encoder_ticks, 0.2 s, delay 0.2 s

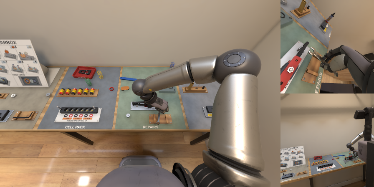R joints 115 19 50 112 108 93 3, 376 -105 90, -3 -4 -100, -26 -96 5, 8, tips 13 29 104, 19 49 105, 5 49 105, -8 35 50. Torso joints 781. Base. Head 0 56. Camera 122 -1 620, 56 0 -83, 0 -100 0
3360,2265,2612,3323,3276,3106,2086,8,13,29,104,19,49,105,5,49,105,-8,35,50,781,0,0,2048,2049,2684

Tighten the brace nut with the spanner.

3380,2249,2606,3390,3161,3083,1968,0,13,33,103,20,46,105,5,48,105,-8,34,50,781,0,0,2048,2048,2683
